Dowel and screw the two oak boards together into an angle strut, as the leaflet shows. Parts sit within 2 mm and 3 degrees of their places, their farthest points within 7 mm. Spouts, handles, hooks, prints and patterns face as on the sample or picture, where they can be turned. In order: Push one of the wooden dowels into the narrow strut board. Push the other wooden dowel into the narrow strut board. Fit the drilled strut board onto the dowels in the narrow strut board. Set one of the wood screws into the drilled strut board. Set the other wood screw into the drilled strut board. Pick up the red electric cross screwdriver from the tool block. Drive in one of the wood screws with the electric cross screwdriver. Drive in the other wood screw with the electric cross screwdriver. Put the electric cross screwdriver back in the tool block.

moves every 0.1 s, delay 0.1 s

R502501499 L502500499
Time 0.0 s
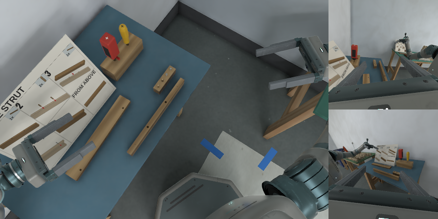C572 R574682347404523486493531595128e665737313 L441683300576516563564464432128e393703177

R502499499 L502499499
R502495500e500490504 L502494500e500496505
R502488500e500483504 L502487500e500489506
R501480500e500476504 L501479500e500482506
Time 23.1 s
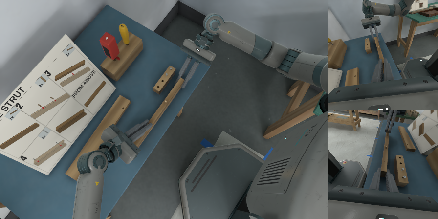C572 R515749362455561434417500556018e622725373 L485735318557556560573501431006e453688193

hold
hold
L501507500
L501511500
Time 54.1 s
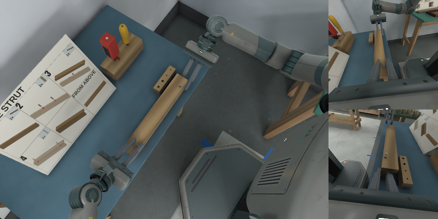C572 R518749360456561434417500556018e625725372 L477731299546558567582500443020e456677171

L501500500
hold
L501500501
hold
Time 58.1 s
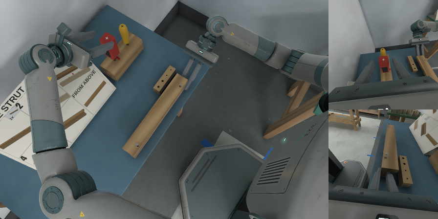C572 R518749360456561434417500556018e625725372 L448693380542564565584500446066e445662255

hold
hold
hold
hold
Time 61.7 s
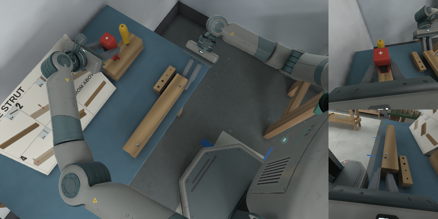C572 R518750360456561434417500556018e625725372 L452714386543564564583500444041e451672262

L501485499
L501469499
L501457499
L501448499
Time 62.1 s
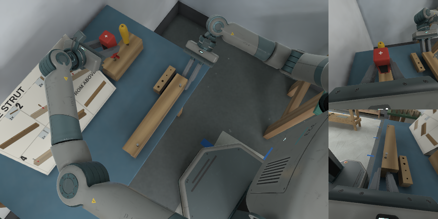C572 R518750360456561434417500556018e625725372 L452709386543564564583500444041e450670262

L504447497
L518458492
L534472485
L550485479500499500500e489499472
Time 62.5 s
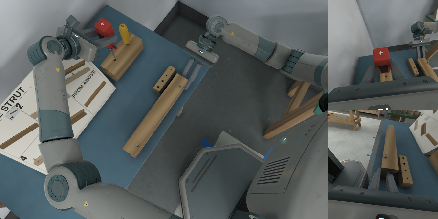C572 R518749360456561434417500556018e625725372 L454692385543564564583500444041e447661260

L558491475e489499470
L562494473500499499500
L563495473500499499500
L563495473500499499500
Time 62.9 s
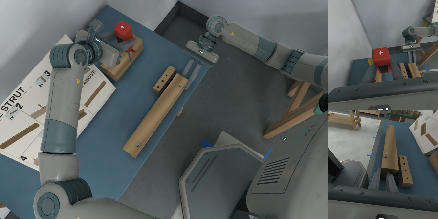C572 R518749360456561434417500556018e625725372 L472688378541564564584501446041e443661250

L564495473500499499500
L563495473500499499500
L563496473500499499500
L560496474500499499500
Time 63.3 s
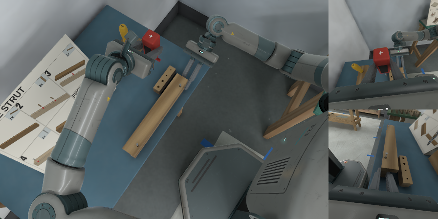C572 R518749360456561434417500556018e625725372 L494686368540564565585500447041e441660245

L555496476
L542496482
L529497487500500499500
L516499493
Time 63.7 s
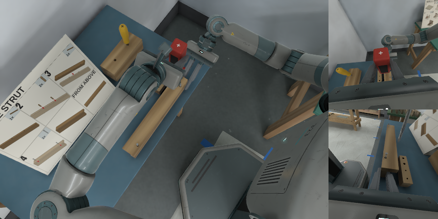C572 R518750360456561434417500556018e625725372 L513685360540564566586500449041e442661246

hold
hold
hold
hold
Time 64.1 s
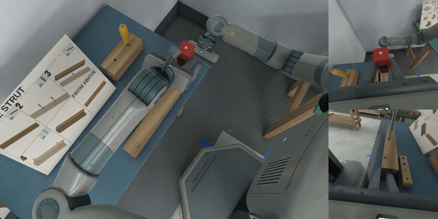C572 R518749360456561434417500556018e625725372 L517685359540564566586499449041e443662247

hold
hold
hold
hold
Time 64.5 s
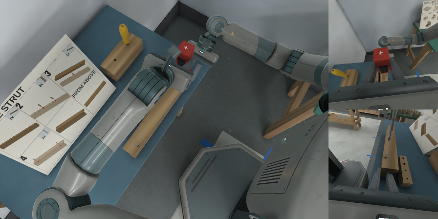C572 R518750360456561434417500556018e625725372 L517685359540564566586499449041e443662247

hold
hold
hold
hold
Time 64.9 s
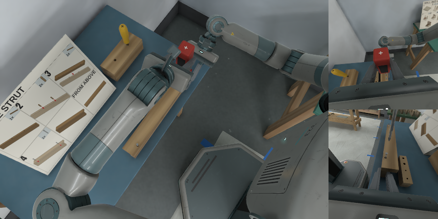C572 R518749360456561434417500556018e625725372 L517685359540564566586499449041e443662247

L500506498
L500513498
L499520497
L499523497500500501500
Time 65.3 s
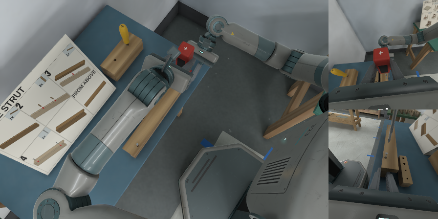C572 R518749360456561434417500556018e625725372 L517687359540564566586499449041e443665246

L499520498e502509496
L500516499e501506497
L501512499e501504498
L501510499e501505498
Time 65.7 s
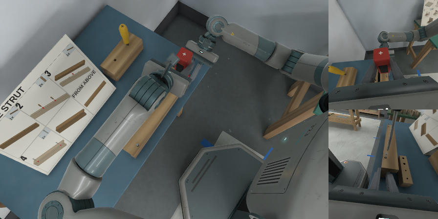C572 R518750360456561434417500556018e625725372 L516694358540564566586500449041e444668245

L501510499e501505498
L501513498e502506499
L500514499e501506498
Le501505499
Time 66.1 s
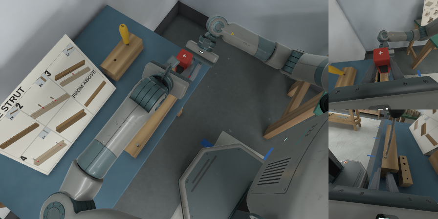C572 R518749360456561434417500556018e625725372 L516695358540563566586500448041e444669244

L500513499
hold
hold
L500513499
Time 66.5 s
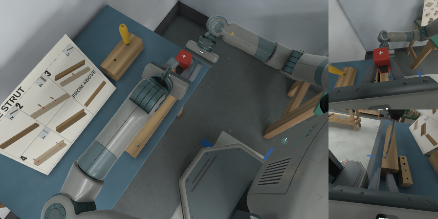C572 R518749360455561434417500556018e625725372 L516696358540563567586500449041e444670243

L501513499
hold
L501513499499500501500
hold
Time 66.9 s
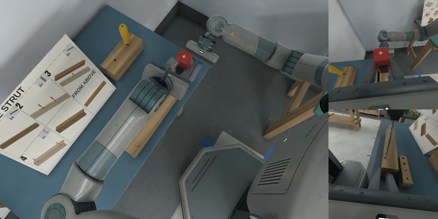C572 R518749360455561434417500556018e625725372 L516696358540563567586499449041e444670244

hold
hold
hold
hold
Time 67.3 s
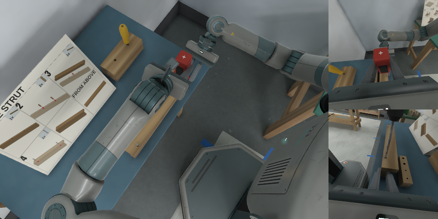C572 R518750360455561434417500556018e625725372 L516696358540563567586499449041e444670243

hold
hold
hold
hold
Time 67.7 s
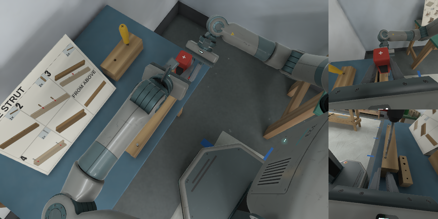C572 R518749360455561434417500556018e625725372 L516697358540563567586499449041e444671243

hold
L500511499
L500512499
L500513499
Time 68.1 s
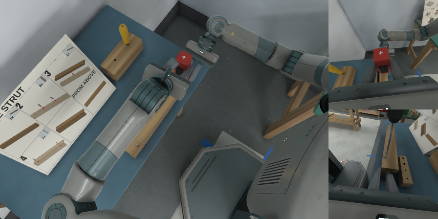C572 R518749360455561434417500556018e625725372 L516697358540563567586499449041e444671243

hold
hold
L501513499
hold
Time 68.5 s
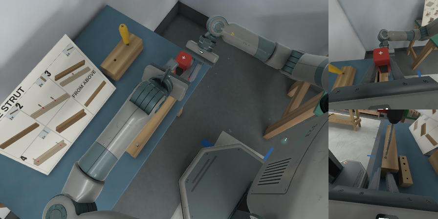C572 R518749360455561434417500556018e625725372 L516697358540563567586499449041e444671243

L501513499
hold
hold
L500513500
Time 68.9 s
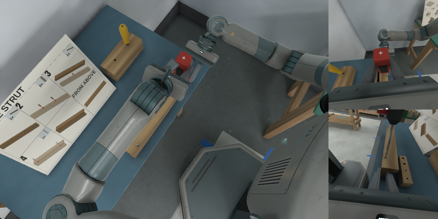C572 R518749360455561434417500556018e625725372 L516698358540563567586499449041e444671243

hold
hold
L501513499
hold
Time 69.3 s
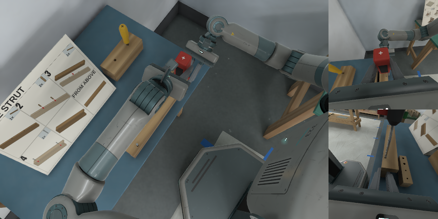C572 R518749360455561434417500556018e625725372 L516698358540563567586499450041e444672243

hold
hold
L501513499
hold
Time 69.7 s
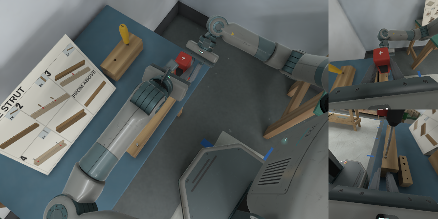C572 R518749360455561434417500556018e625725372 L516698358540563567586499450041e444672243

hold
L501513499
hold
hold
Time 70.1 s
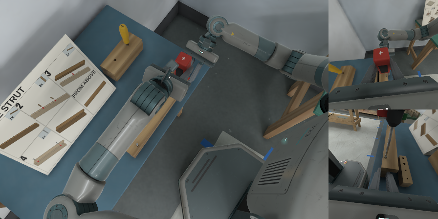C572 R518749360455561434417500556018e625725372 L516699358540563567586499450041e445672243

L501513499
hold
L501513499
hold
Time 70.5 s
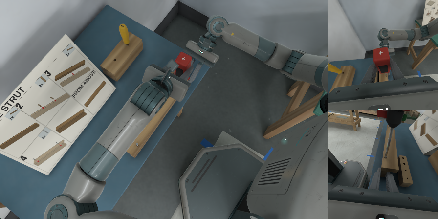C572 R518750360455561434417500556018e625725372 L516699358539563567586499450041e445672243

L501513499
hold
L501513499
L501514499
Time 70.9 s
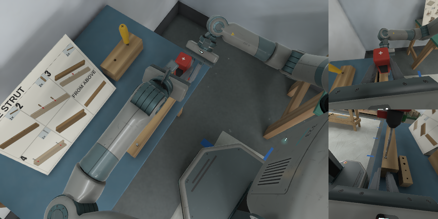C572 R518750360455561434417500556018e625725372 L516699358539563567586499450041e445672243

hold
hold
hold
L501514499
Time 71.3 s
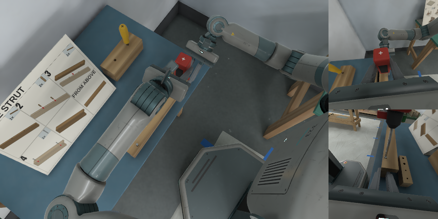C572 R518750360455561434417500556018e625725372 L516699358539563567586499450041e445673242

hold
L501514499
hold
hold
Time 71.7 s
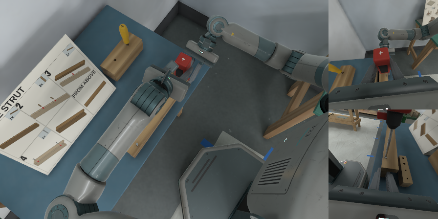C572 R518750360455561434417500556018e625725372 L516700358539563567587499450041e445673242

hold
hold
hold
L501513499
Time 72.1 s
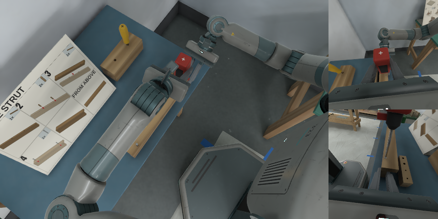C572 R518750360455561434417500556018e625725372 L516700358539563567587499450041e445673242

hold
hold
hold
hold
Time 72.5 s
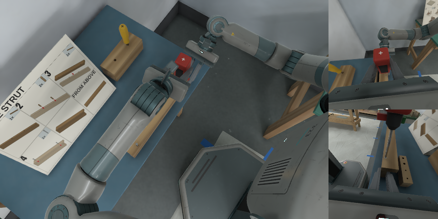C572 R518750360455561434418500557018e625725372 L516700358539563567587499450041e445673242

hold
hold
hold
hold
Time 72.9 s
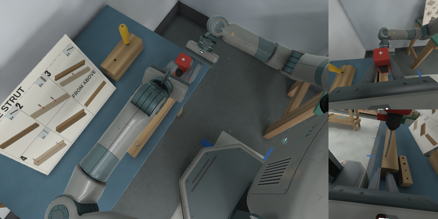C572 R518750360455561434418500557018e625725372 L516700358539563567587499450041e445673242

hold
hold
hold
hold
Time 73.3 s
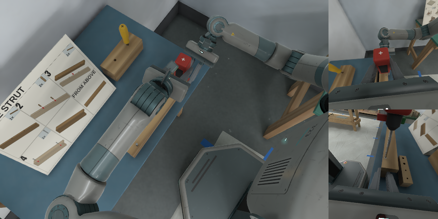C572 R518750360455561434418500557018e625725372 L516700358539563567587499450041e445673242

hold
hold
hold
L501506499
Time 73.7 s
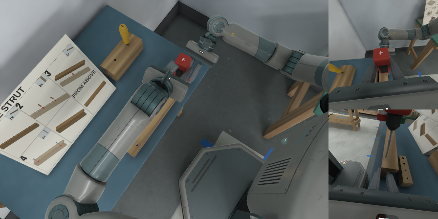C572 R518749360455561434418500557018e625725372 L516700358539563567587499450041e445673242

L501498498
L499486496
L495474490e492476499
L485473475499499501500e487474479
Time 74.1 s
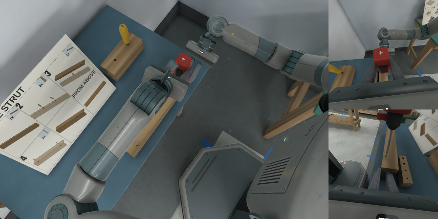C572 R518749360455560434417500556018e625726372 L516699358540563566586499449041e445672243

L476480461e486479457
L469488451500498500500e487485441
L466491447e490486434
L465493446500498500500e493485429
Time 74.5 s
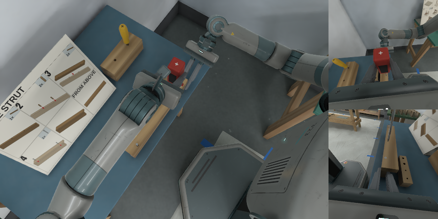C572 R518749360455560434417500556018e625725372 L509691347538564566587500450041e440665231

L465493446e498484429
L465493446500498500500e502484428
L466492446e506482428
L466493447500498500500
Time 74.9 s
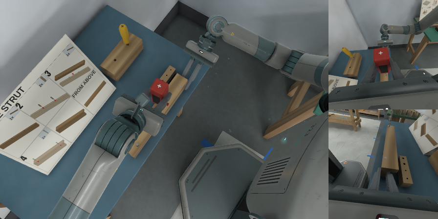C572 R518749360455561434417500556018e625725372 L496689329537564567588500452041e439659206

L466492448
L467493450
L470493455500499500500
L478495465
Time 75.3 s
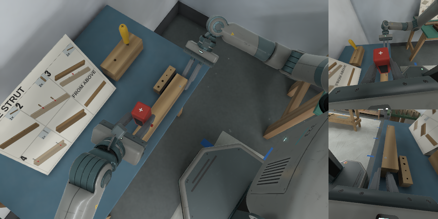C572 R518750360455561434417500556018e625725372 L484686310536564568589500454041e443654182

L485497477500499500500
L493499488
hold
hold
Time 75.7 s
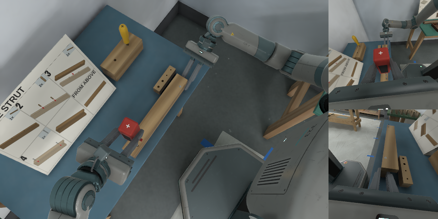C572 R517750360455561434417500556018e625725372 L477684301535564568589500455041e448651170

hold
hold
hold
hold
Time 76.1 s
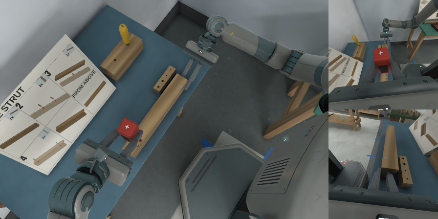C572 R517750360455561434417500556018e625725372 L477684300535564568589499455041e448651170

hold
hold
hold
hold
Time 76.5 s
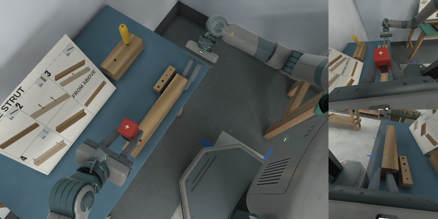C572 R517750360455561434417500556018e625725372 L477684300535564568589500455041e448651170

hold
hold
hold
L501507500
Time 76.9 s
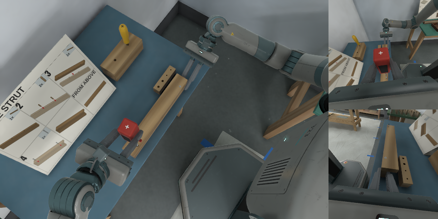C572 R517750360456561434417500556018e625725372 L477684300535564568589500455041e448651170

L501514501501500500500
L500521501
L500524500
L500521500
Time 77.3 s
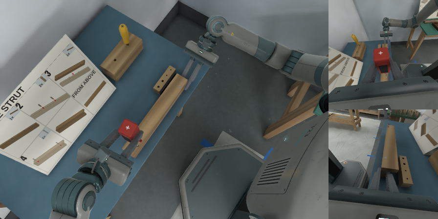C572 R517750360456561434417500556018e625725372 L477689301535564569589500455041e449653170

L501516500
L501511500
L501510500
L501510500e499499501
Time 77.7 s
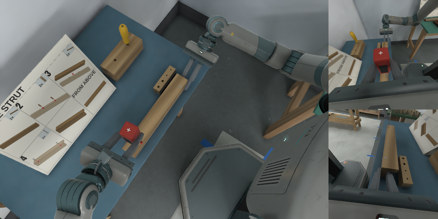C572 R517750360455561434417500556018e625725372 L477695301535564569589500455041e449655170

L501513499e500501501
L501514500
L501515500
hold
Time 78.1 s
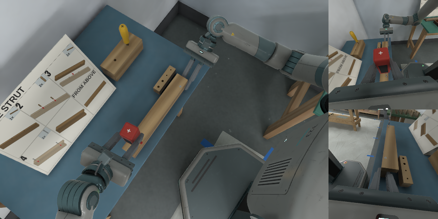C572 R518750360455561434417500556018e625725372 L477695301535563569589500455041e449655169

hold
L501514500
L502514499
hold
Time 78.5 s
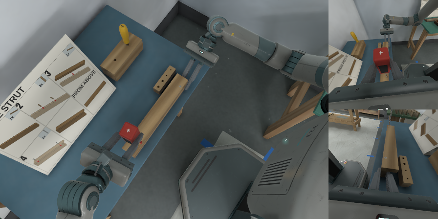C572 R518750360455561434417500556018e625725372 L476696301535562570589501455042e449655169

hold
L502515498
hold
hold
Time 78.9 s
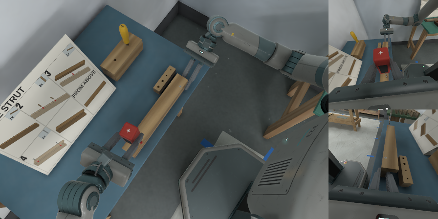C572 R518750360455561434417500556018e625725372 L477696301535563570589500455041e449655169

L502514500
hold
hold
hold
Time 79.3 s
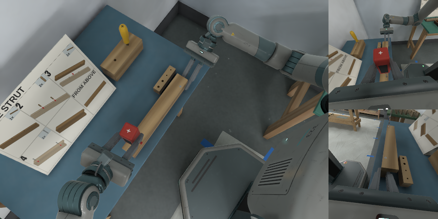C572 R518750360455561434417500556018e625725372 L477696301535563569589500455041e449655169

hold
hold
hold
hold
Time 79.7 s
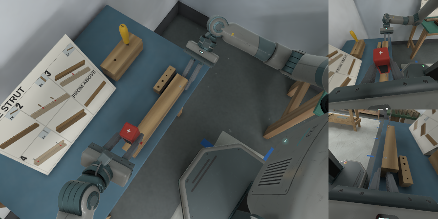C572 R518750360455561434417500556018e625725372 L477697301535563569589500455041e449655169

L502512500
L502512500
L502513500
hold
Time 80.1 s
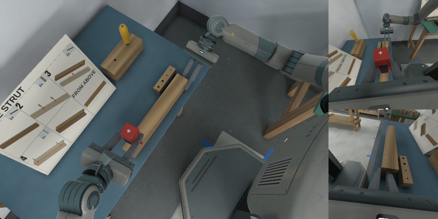C572 R518750360455561434417500556018e625725372 L477697301535563569590500455041e449655169

hold
hold
L502512500
L502512500
